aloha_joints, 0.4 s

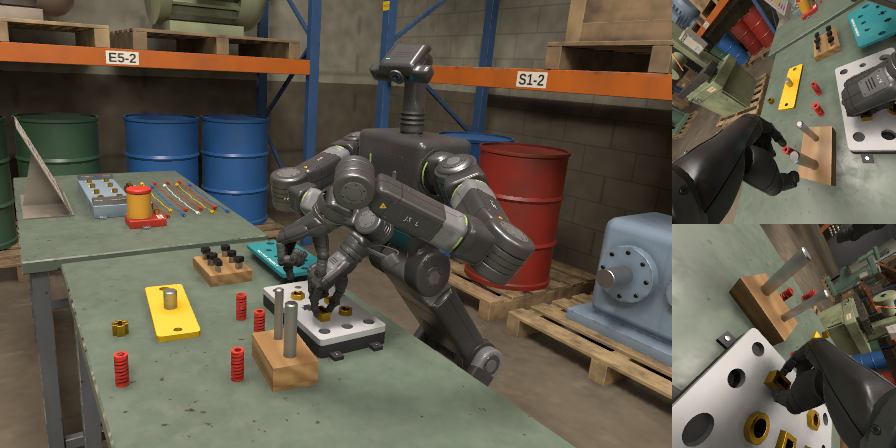R joints 78 -21 -98 85 -137 105 -86, 343 187 66, 2 -24 -97, 100 9 0, 9, tips 16 30 124, 16 62 125, 6 45 63, -10 43 56, -22 42 51. L joints 61 62 -39 94 99 -85 -34, 466 327 215, 0 0 -100, -49 87 0, 26, tips 15 -18 125, 15 -75 125, 7 -43 74, -10 -40 66, -22 -39 59. Torso joints 334. Base. Camera 903 1186 589, -48 -83 -27, -87 49 5
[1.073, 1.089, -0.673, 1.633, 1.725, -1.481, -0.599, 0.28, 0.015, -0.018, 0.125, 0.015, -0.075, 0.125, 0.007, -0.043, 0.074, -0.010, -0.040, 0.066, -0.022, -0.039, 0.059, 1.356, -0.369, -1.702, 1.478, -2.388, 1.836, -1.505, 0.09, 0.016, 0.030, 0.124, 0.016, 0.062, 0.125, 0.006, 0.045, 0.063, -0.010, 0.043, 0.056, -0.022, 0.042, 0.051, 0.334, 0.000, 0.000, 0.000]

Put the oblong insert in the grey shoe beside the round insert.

[1.072, 1.089, -0.673, 1.634, 1.725, -1.481, -0.598, 0.27, 0.015, -0.017, 0.125, 0.015, -0.075, 0.125, 0.007, -0.043, 0.074, -0.010, -0.040, 0.065, -0.021, -0.039, 0.059, 1.352, -0.370, -1.708, 1.477, -2.390, 1.834, -1.502, 0.00, 0.016, 0.046, 0.119, 0.018, 0.046, 0.120, 0.006, 0.045, 0.063, -0.011, 0.043, 0.056, -0.022, 0.042, 0.051, 0.334, 0.000, 0.000, 0.000]
